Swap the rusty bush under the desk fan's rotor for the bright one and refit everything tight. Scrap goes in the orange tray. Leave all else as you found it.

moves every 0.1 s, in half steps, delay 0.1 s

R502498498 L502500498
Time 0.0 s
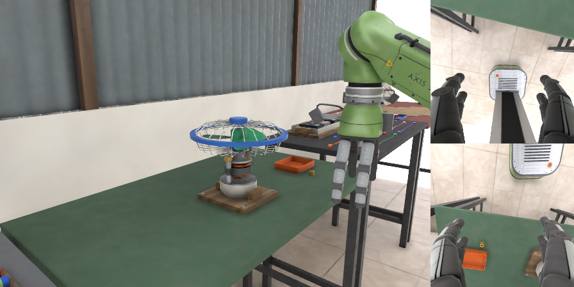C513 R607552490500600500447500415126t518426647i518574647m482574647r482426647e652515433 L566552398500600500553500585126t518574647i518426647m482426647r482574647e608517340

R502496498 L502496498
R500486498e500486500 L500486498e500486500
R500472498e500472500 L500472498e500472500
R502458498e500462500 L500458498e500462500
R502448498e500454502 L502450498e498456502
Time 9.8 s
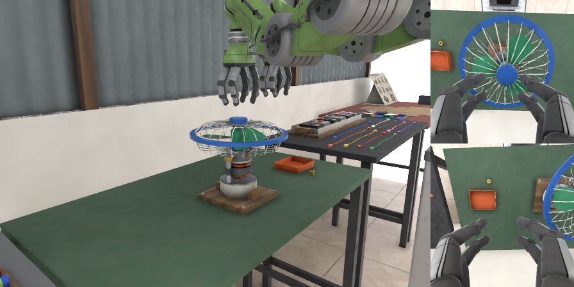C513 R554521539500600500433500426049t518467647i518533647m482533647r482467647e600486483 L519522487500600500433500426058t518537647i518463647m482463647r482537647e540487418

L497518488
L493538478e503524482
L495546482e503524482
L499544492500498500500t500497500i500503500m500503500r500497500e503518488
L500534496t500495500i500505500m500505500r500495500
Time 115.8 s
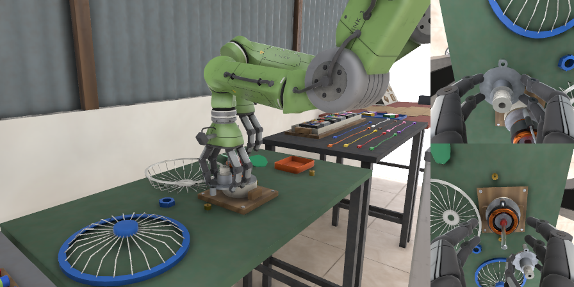C513 R518554485501600500574500433083t518450647i518550647m482550647r482450647e593501471 L507570446501600500425501567059t519537646i518462646m482462646r482537646e554505385

L492560469
L499538486
L500516496
hold
hold
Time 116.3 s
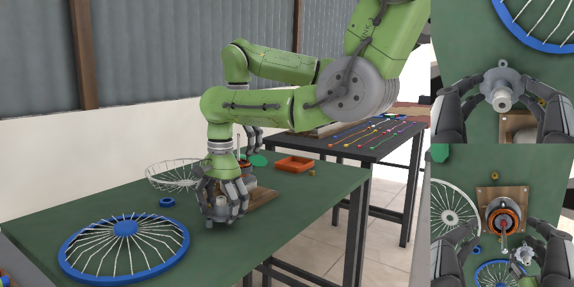C513 R518556485500600500574500433083t518450647i518550647m482550647r482450647e593501471 L504584439500600500425500567059t519537646i518462646m482462646r482537646e557508384

hold
hold
L502500500
R504498500 L502498502
hold
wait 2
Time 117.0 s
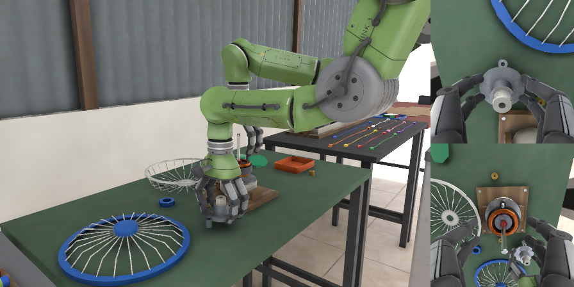C513 R518555485500600500574500433083t518450647i518550647m482550647r482450647e593501471 L505584439500600500425500567059t519537646i518462646m482462646r482537646e557508384

R504522496 L504510498
R504544494 L504520498
R502548496 L502518498
R500538498t500504500i500499500m500497500r500502500 L500512500t500483497i501526494m500526494r500474494
R502526498t500510500i500493500m500492500r500508500 L500506500t500494499i500509499m500509499r500491499
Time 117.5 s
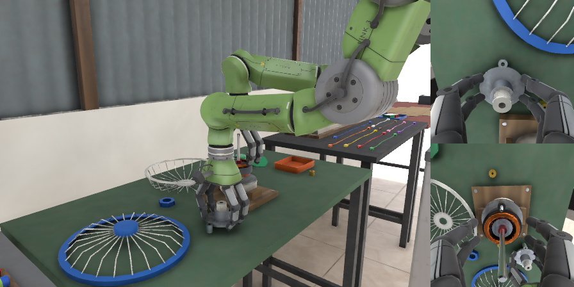C513 R518564484500600500574500433083t518450647i518550647m482549647r482450647e594504471 L505587439500600500425500567059t519537646i518462646m482462646r482537646e556508384

R502516500t500513500i500489500m500488500r500512500 L502504500t500501500i500499500m500499500r500501500
R502508500t500509500i500489500m500488500r500512500 Lt500501500i500499500m500499500r500501500
Rt500493500i500489500m500501500r500499500 Lt500501500i500499500m500499500r500501500
Rt500507499i500490499m500487499r500512499 Lt500502500i500498500m500498500r500502500
Rt500518497i500478496m500474496r500526496 Lt500505500i500495500m500495500r500505500
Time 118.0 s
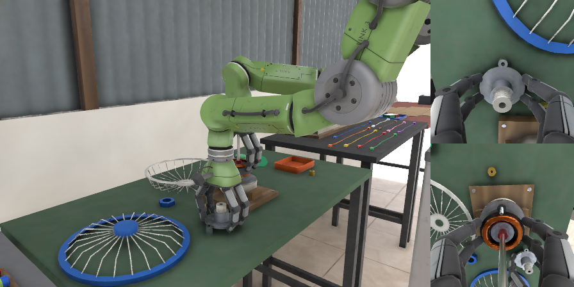C513 R518567484500600500574500433068t518456647i518541647m482543647r482456647e594505471 L505588439500600500425500567065t519540646i518460646m482460646r482540646e556509384

Rt500527494i500467491m500464491r500538491 Lt499511500i500489500m500489500r500511500
Ri500467491m500464491 Lt499509500i500492500m500491500r500509500
Rt500523495i500467491 Lt499505500m500495500
Lr500501500
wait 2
R502488498
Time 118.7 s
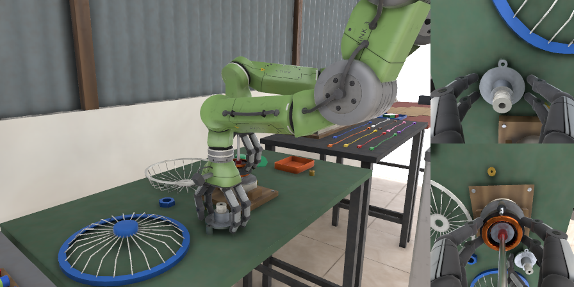C513 R518567484500600500574500433062t519461646i518539647m482541647r482458647e594505471 L505588439500600500425500567084t518550646i518451646m482450646r482550646e556509384

R502474498
R500452498
R502438498
R502426500
R500424500 L502496498
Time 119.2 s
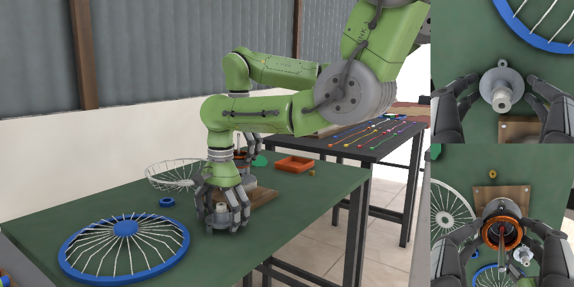C513 R518559484500600500574500433062t519461646i518539647m482541647r482458647e594503471 L505588439500600500425500567084t518550646i518450646m482450646r482550646e556509384

R500426498 L502478500
R502428498 L504456504t500496500i500503500m500503500r500497500
R508430503 L509434523t500490500i500509500m500509500r500491500
R521436509 L514424539t500488500i500512500m500512500r500488500
R551458523 L517420553i500512500m500512500r500488500
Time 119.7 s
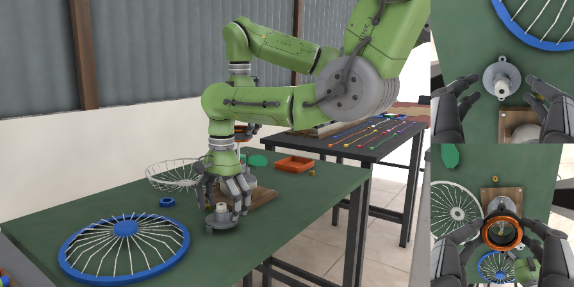C513 R519540484500600500574500433062t519461646i518539647m482541647r482458647e593495471 L505580441500600500425500567077t518546646i518453646m482453646r482547646e556507384

R576484535 L520422561t500492500i500511500m500511500r500489500
R580518537 L522424564t500496500i500505500m500505500r500495500
R572544533 L524428566t500496500i500505500m500505500r500495500
R562566528 L523444572t500499500i500502500m500502500r500498500
R557578524 L523462576t500493499i500510498m500510498r500490498
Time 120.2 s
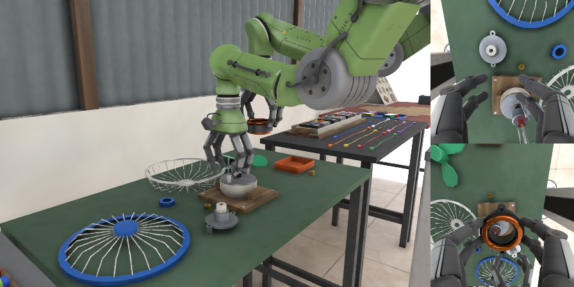C513 R536540492499600500574500433062t519461646i518539647m482541647r482458647e607496469 L510559457499600500425500567052t518534646i518467646m482467646r482533647e549503391

R553584523 L523480580t500498500i500501500m500501500r500499500
R553582523 L525494584t500495500i500508499m500508499r500492499
R555580522 L525504578t500501501i500497501m500497501r500503501
R555580522 L524512566
R553578521i501467491m501464491r501536491e525508480 L514516537
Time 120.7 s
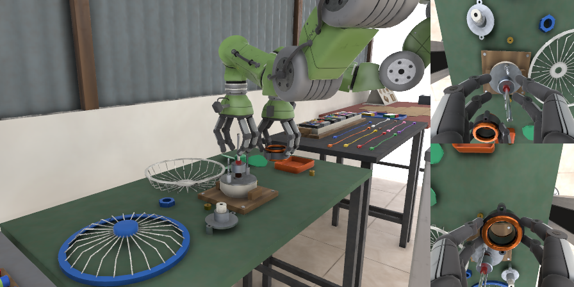C513 R550563499500600499574500433062t519461646i518539647m482541647r482458647e619504465 L516555479500600499425500567040t518529646i518474646m482474646r482526646e542502408

R547574519i501467491m501464491r501536491 L505516510
R529556510i501467491m501464491r501536491 L500512498
R512536503i501467491m501464491r501536491 L500508496i500499500m500499500
R502514500i501467491m501464491r501536491
Ri501467491m501464491r501536491
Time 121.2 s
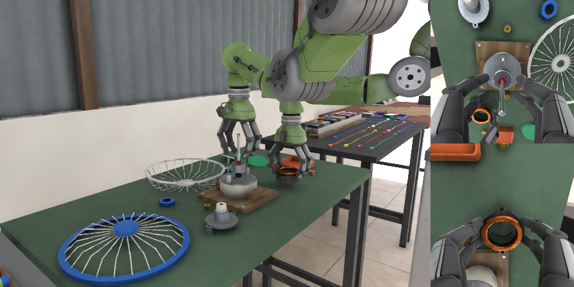C513 R560581504500600499574500433062t519461646i518539647m482541647r482458647e623507461 L518559484500600500425500567046t518531647i518470646m482469647r482530647e542503411

Ri501467491m501464491r501536491
Ri501467491m501464491r501536491
Ri502467491m502464491r502536491
Ri502467491m502464491r502536491
Ri502467491m502464491r502536491 L500500496
R498496498i502467491m502464491r502536491 L498500496
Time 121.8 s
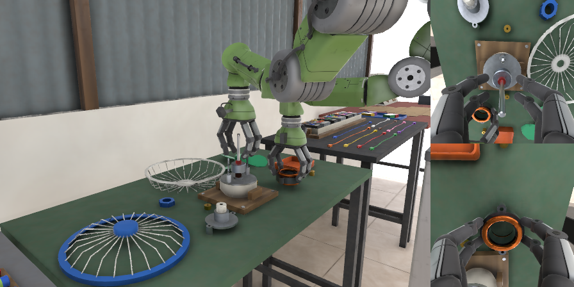C513 R560582504500600500574500433062t519461646i518539647m482541647r482458647e623507461 L518559484500600500425500567046t518531647i518469646m482469647r482530647e542503411

Ri502467491m502464491r502536491
Ri502467491m502464491r502536491
Ri502467491m502464491r502536491
Rt499522495i502467491m502464490r502536490 L502498496
R500502498i502467491m502464490r502536490 L502508496
R500512498i502467491m502464491r502536491 L502524498
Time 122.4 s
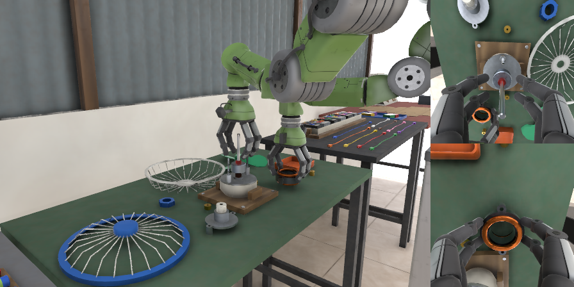C513 R559582504500600500574500433062t519461646i518539647m482541647r482458647e622507461 L518559484500600500425500567046t518531647i518469646m482469647r482530647e542503411

R502516498i502467491m502464491r502536491 L502534498
R502512498i502467491m502464491r502536491 L502532500
R502510498t499511498i501483497m501481497r501519497 L502524498t500494500i500505500m500505500r500494500
R500506498t501500500i500499500m500499500r500501500 L502518498t500488500i500511500m500511500r500489500
Rt500499500i500501500m500501500r500499500 L500510498t500488500i500512500m500512500r500488500
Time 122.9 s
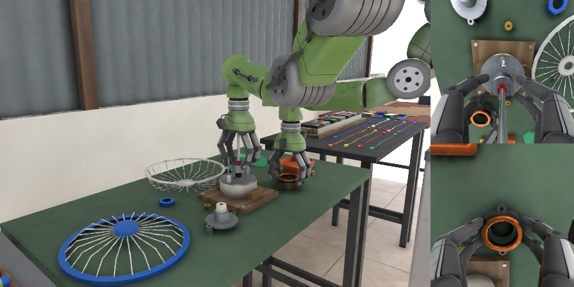C513 R559586504500600500574500433063t519461646i518540647m482542647r482458647e622508461 L518567484500600500425500567040t518528647i518471647m482471647r482528647e542506411

Rt500499500i500501500m500501500r500499500 Lt500494500i500511500m500511500r500493500
Rt500499500i500501500m500502500r500499500 Li500501500m500501500r500499500
Rt500498500i500502500m500502500r500498500 Lt500490496i500512495m500512495r500487495
Rt499491500i500510500m500508500r500492500 Lt500481492i500524490m500523490r500475489
Ri500509500m500507500 Lt500476488i500532484m500532484r500467483
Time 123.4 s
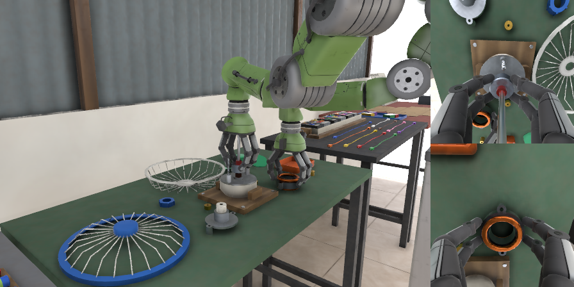C513 R559586504500600500574500433073t519455646i518544647m482546647r482453647e622508462 L518568484500600500425500567025t518520647i518479646m482480646r482520646e542506411

Ri500506500m500504500r500496500 Lt500477489m500531485r500469485
Rr500501500 Lt500478490
Rr500501500
Rr500501500
hold
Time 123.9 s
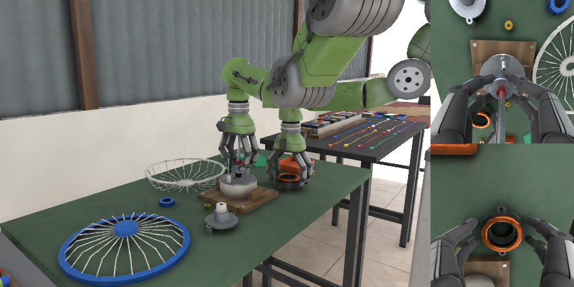C513 R559586504500600500574500433084t519450646i518550647m482551647r482450647e622508461 L518568484500600500425500567022t520518646i518480646m482480646r482519646e542506411

hold
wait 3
R500478498 L502486500
R498456496t500503500i500498500m500497500r500503500 L502476500
R489448491500510500500t500509500i500492500m500492500r500508500 L500470498
R475448488500520500500t500512500i500489500m500488500r500512500 L500464496500502500500
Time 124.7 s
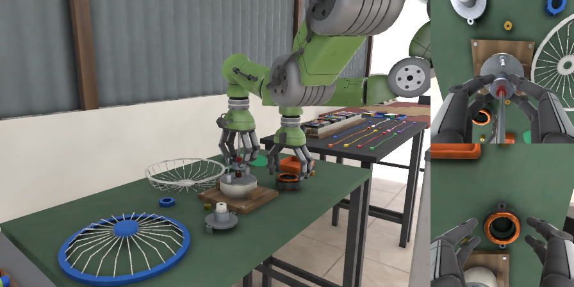C513 R559580503500600500574500432082t519451646i518549647m482549647r482451647e623507461 L518565484500600500425500567022t520517646i518480646m482480646r482519646e542506411

R463450484500528500500i500489500m500488500r500512500 L497444492
R453448481500534500500t500505500i500488500m500488500r500512500 L489428487
R451448479500536500500t500508500i500488500m500488500r500512500e483500513 L476432470t498480491i501531485m501531485r501470486e499470488
R451450479500534500500t500511500i500488500m500488500r500512500e485504509 L461446453e500472476
R451450477498534498500t500512500i500488500m500488500r500512500 L446466436i501531485m501531485r501470486
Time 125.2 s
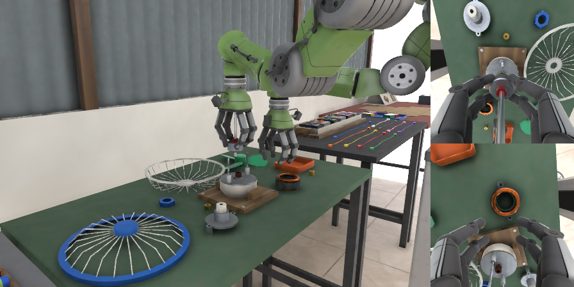C513 R546565499499600501549501413046t519468646i518530647m482529647r482471647e617506466 L513549478500600500426500567022t520517646i518480646m482480646r482519646e542499408

R451450479498536498500t500511500i500494500m500495500r500505500e457486519 L437484426i501531485m501531485r501470486e499496482
R451454479500536500500t500505500i500495500m500495500r500505500 L431494421i501531485m501531485r501470486
R451462479500536500500t500501500i500498499m500499500r500501500 L431494421i501531485m501531485r501470486
R451474479500536500500t500505498i500489497m500490497r500510497 L431494419i502531485m502531485r502470486
R453486481500536500500t500502500i500499500m500499500r500501500 L437494426i502531485m502531485r502470486
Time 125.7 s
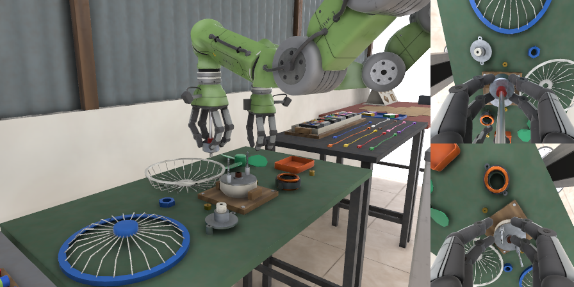C513 R534555493500600501520501402029t519477646i518522647m482522647r482478647e608504469 L497546460501600501426500567022t519518646i518480646m482480646r482519646e543499401

R455494481498534502500t500505499i500493498m500492498r500508498 L463496454i502531485m502531485r502470486
R453498481498534502500t500499501i500504501m500503501r500497501 L487498483i502531485m502531485r502470486
R453500481500536500500i500503501 Li502531485m502531485r502470486
R453498481500536500500 Li502531485m502531485r502470486
R457500481500532502500 Li502531485m502531485r502470486
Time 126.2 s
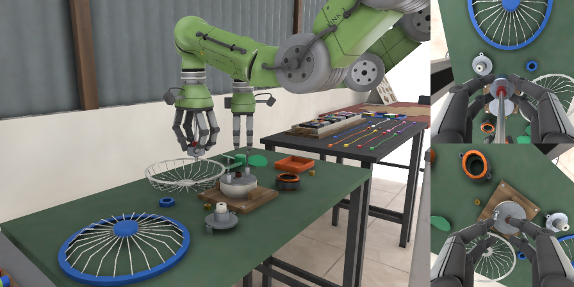C513 R521554488501600500486500401024t519480646i518520646m482520646r482481646e596504471 L490546452500600500426500567022t519518646i518480646m482480646r482519646e543498398

R463502484500528502500 Li502531485m502531485r502470486
R479508489500518502500 Li502531485m502531485r502470486
R494512496 Li502531485m502531485r502470486
R504512500 Li502531485m502531485r502470486
R504506500 Li502531485m502531485r502470486
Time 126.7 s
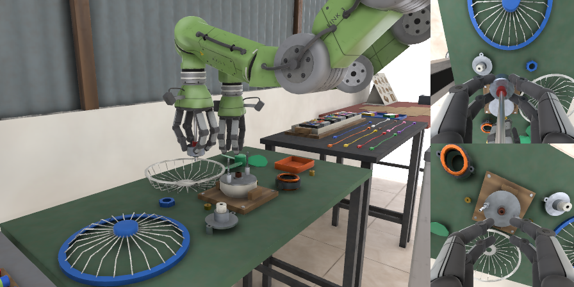C513 R514556485500600500469500405025t519479646i518521647m482521646r482480646e589504472 L489546452500600500426500567022t519518646i518480646m482480646r482519646e543498398

Li502531485m502531485r502470486
Li502531485m502531485r502470486
Li502531485m502531485r502470486
Li503531485m503531485r503470486
Lt498481492i503531485m503531485r503470486
Li503531485m503531485r503470486
Li503531485m503531485r503470486
R504500502 L504498500i503531485m503531485r503470486
Li503531485m503531485r503470486
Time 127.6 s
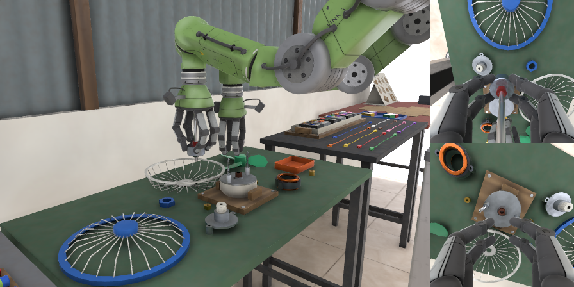C513 R514557485500600500469500405025t519479646i518521647m482521646r482480646e589505472 L490546452500600500426500567022t519518646i518480646m482480646r482519646e543498398

Li503531485m503531485r503470486
Li503531485m503531485r503470486
Li503531485m503531485r503470486
R502512498 Li503531485m503531485r503470486
R502534498 Li503531485m503531485r503470486
R502548500 Li503531485m503531485r503470486
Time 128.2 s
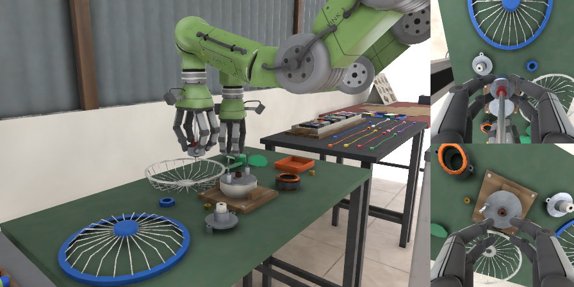C513 R514559486500600500470500405025t519479646i518521647m482521646r482480646e590505472 L490546452500600500426500567022t519518646i518480646m482480646r482519646e543498398

R502550500 Li503531485m503531485r503470486
R502542500 Li503531485m503531485r503470486
R502534498 Li503531485m503531485r503470486
R502526498 Li503531485m503531485r503470486
R502514498 Lt498480491i503531484m503531484r504470485
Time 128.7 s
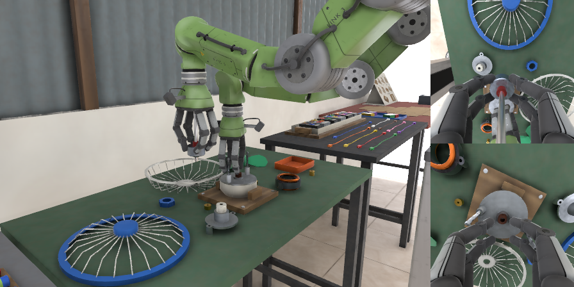C513 R514571486500600500469500405025t519479646i518521647m482521646r482480646e590508472 L490546452500600500426500567022t519518646i518480646m482480646r482519646e543498398

R502508500t500505500i500495500m500495500r500505500 Li504531484m504531484r504470485
R502506500t500510500m500490500r500509500 Li504531485m504531485r504470486
R502504500t500504500i500495500m500496500r500504500 Li504531485m504531485r504470486
Rt500505500i500495500m500495500r500505500 Li504531485m504531485r504470486
Rt500502499i500496498m500498499r500502499 Li504531485m504531485r504470486
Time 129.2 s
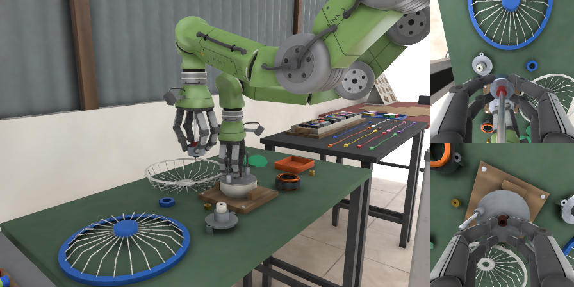C513 R514573486500600500469500405015t519485647i518517647m482514646r482486646e590509472 L490546452500600500426500567022t519518646i518480646m482480646r482519646e543498398

Rt500505498i500493497m500494498r500506498 Li504531485m504531485r504470486
Li504531485m504531485r504470486
Rt500505498i500493498m500495498r500504498 Li504531485m504531485r504470486
Rr500502499 Li504531485m504531485r504470486
R502494500m500499500 Li504531485m504531485r504470486
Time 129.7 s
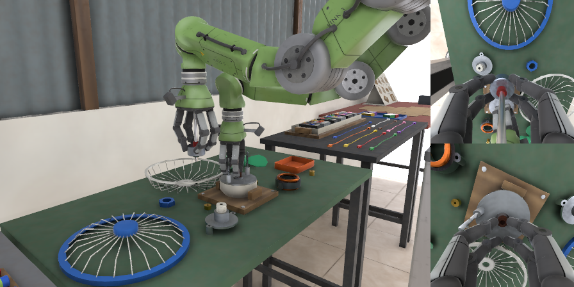C513 R514573486500600500469500405013t519487646i518515646m482508644r482491644e590509472 L490546452500600500426500567022t519518646i518480646m482480646r482519646e543498398

R502484500 Li504531485m504531485r504470486
R502466498e498500500 Li504531485m504531485r504470486e500490500
R502446498 Li504531485m504531485r504470486
R504432500 Li504531485m504531485r504470486
R508428505 Li504531485m504531485r504470486
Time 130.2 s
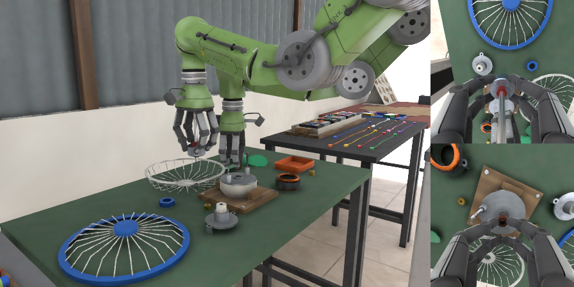C513 R514564486499600500470500405013t519487646i518515647m482508644r482492644e590508472 L490546452500600500426500567022t519518646i518480646m482480646r482519646e543497398

R523438521 Li504531485m504531485r504470486
R545456549 Li504531485m504531485r504470486
R564480566 Lt497480492i504531485m504531485r504470486
R571502575 Li504531485m504531485r505470486
R573516577 Li505531485m505531485r505470486
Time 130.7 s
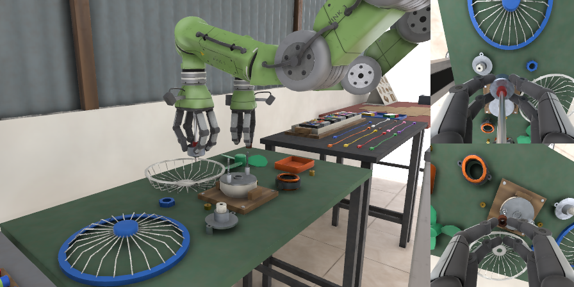C513 R526554499499600500469499405013t519487646i518515647m482508644r482492644e598506473 L490546452500600500426500567022t519518646i518481646m482480646r482519646e543497398

R573520577 Lt498480491i505530485m505531485r505470485
R573524577 Li505530485m505531485r505470485
R573526575 Li505530485m505531485r505470485
R573524575 Li505530485m505531485r505470485
R571524577 Li505530485m505531485r505470485
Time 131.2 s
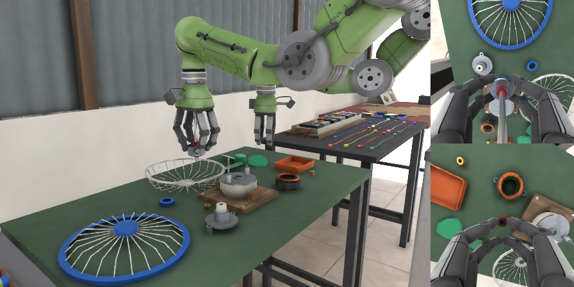C513 R544559518499600499469499405013t519487646i518515647m482508644r482492644e605507473 L490546452500600500426500567022t519518646i518481646m482480646r482519646e543497398

R571524577 Li505530485m505531485r505470485
R573524577 Li505530485m505531485r505470486
R573524577 Li505530485m505531485r505470485
R571524577 Li505530485m505531485r505470485
R569526575 Li505530485m505531485r505470485
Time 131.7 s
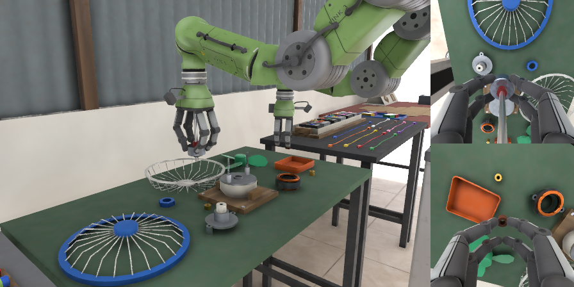C513 R563566539499600499469499405013t519487646i518515647m482508644r482492644e607508475 L490546452500600500426500567022t519518646i518481646m482480646r482519646e543497398

R568524570 Li505530485m505531485r505470485
R553522553 Li505530485m505531485r505470485
R526520528 Li505530485m505531485r505470485
R508516507 Li505530485m505531485r505470485
R502510498 Li505530485m505531485r505470485
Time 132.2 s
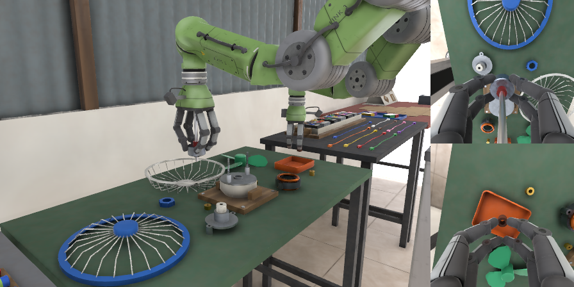C513 R575572552499600499470499405013t519487646i518515647m482508644r482492644e607509482 L490546453500600500426500567022t519518646i518481646m482480646r482519646e543497398

R500504498 Li505530485m505531485r505470485
Li505530485m505531485r505470485
Li505530485m505531485r505470485
Li505530485m505531485r505470485
Li505530485m505531485r505470485
Li505530485m505531485r505470485
Li505530485m505531485r505470485
R500500496 Li505530485m505531485r505470485
Lt498479491i505530485m505531485r505470485
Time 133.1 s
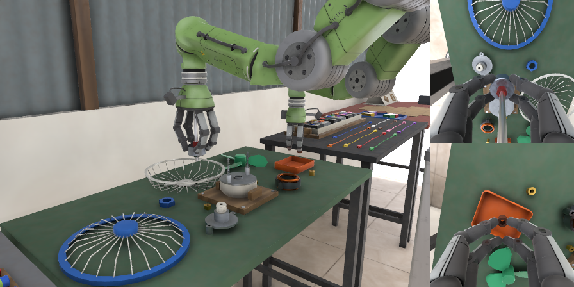C513 R575573552500600500469500405013t519487646i518515647m482508644r482492644e607509482 L490546452500600500426500567022t519518646i518481646m482480646r482519646e543497398

R500498498 Li505530485m505531485r505470486
Li505530485m505531485r505470486
Li505530485m505531485r505470485
R502504498 Li505530485m505531485r505470485
R504526500 Li505530485m505531485r505470486
R506550504 Li505530485m505531485r505470486
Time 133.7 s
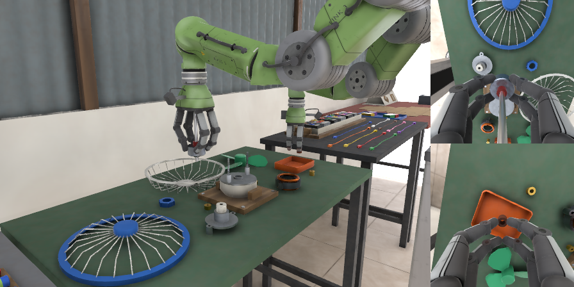C513 R575573552500600500469500405013t519487646i518515647m482508644r482492644e607509482 L490546452500600500426500567022t519518646i518481646m482480646r482519646e543497398

R506554504 Li505530485m505531485r505470486
R504546500 Li505530485m505531485r505470485
R500530498 Li505530485m505531485r505470485
R500516498t500504499i500495498 Li505530485m505531485r505470486
R500506498t500501500i500498500 Li505530485m505531485r505470486
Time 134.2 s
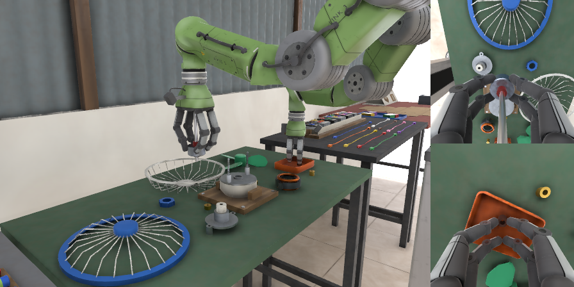C513 R576586553500600500469500405013t519487646i518515647m482508644r482492644e606511483 L490546452500600500426500567022t519518646i518481646m482480646r482519646e543497398

R502504496t500499500i500501500m500501500r500499500 Li505530485m505531485r506470486
Rt500499500i500501500m500502500r500498500 Li506530485m505531485r506470485
Rt500498499i500502499m500503500r500497500 Li506530485m506531485r506470485
Rt500498499i500502499m500503500r500497500 Li506530485m506531485r506470486
Rt500495500i500505500m500508501r500493501 Li506530485m506531485r506470486
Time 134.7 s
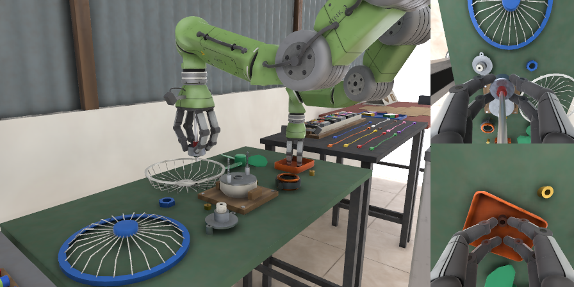C513 R576587553500600500469500405017t519484646i518517646m482510644r482490644e606512483 L490546452500600500426500567022t519518646i518481646m482480646r482519646e543497398

Ri500504501m500509502r500492502 Li506530485m506531485r506470486
Rm500508502r500493502 Li506530485m506531485r506470485
R502496498t500498500m500505501r500495501 Li506530485m506531485r506470485
R502478498r500497501 Li506530485m506531485r506470485
R502462498500494500500m500502500 Li506530485m506531485r506470485
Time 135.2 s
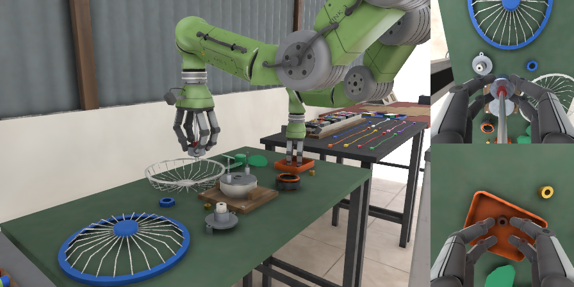C513 R576587553500600500469500405026t519480646i518521647m482519646r482482646e606511483 L490546452500600500426500567022t519518646i518481646m482480646r482519646e543497398

R503466492500476500500 Li506530485m506531485r506470485
R507478484500454500500r500499500 Li506530485m506531485r506470485
R509488481500440500500 Li506530485m506531485r506470485
R510492477500436500500 Li506530485m506531485r506470485
R510496477500434500500 Li506530485m506531485r506470485
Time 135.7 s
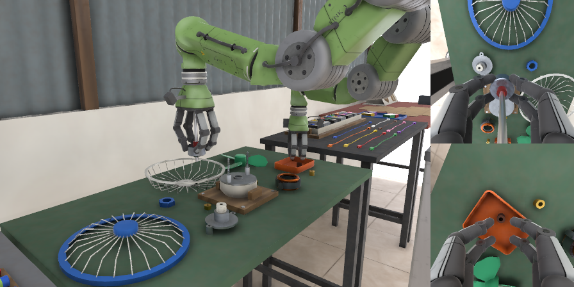C513 R577580550500600500499500400026t519479646i518521647m482521646r482480646e608510480 L490546452500600500426500567022t519518646i518481646m482480646r482519646e543497398

R509496479500432500500 Li506530485m506531485r506470485
R509496479500432500500 Li506530485m506531485r506470485
R510496477500432500500 Li506530485m506531485r506470485
R510496477500432500500 Li506530485m506531485r506470485
R509494479500432500500 Li506530485m506531485r506470485
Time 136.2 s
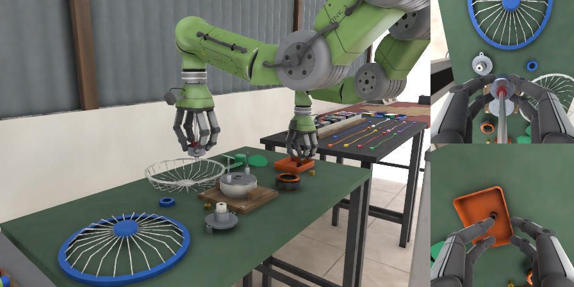C513 R579579544500600500558500419026t519479646i518521647m482521646r482479646e610510474 L490546452500600500426500567022t519518646i518481646m482480646r482519646e543497398

R511494479500432500500 Li506530485m506531485r506470485
R512496477500432500500 Li506530485m506531485r506470485
R510496477500434500500 Li506530485m506531485r506470485
R509496479500438500500 Li506530485m506531485r506470485
R507498488500460500500 Li506530485m506531485r506470485
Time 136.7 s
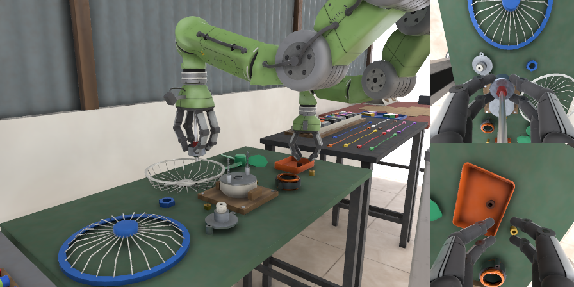C513 R582578539500600500595500469026t519479646i518521647m482521646r482479646e613508468 L490546452500600500426500567022t519518646i518481646m482480646r482519646e543497398

Li506530485m506531485r506470485
Lt498479490i506530485m506531485r506470485
R500498498 Li506530485m506531485r506470485
Li506530485m506531485r506470485 B499501500
Li506530485m506531485r506470485 B492506500
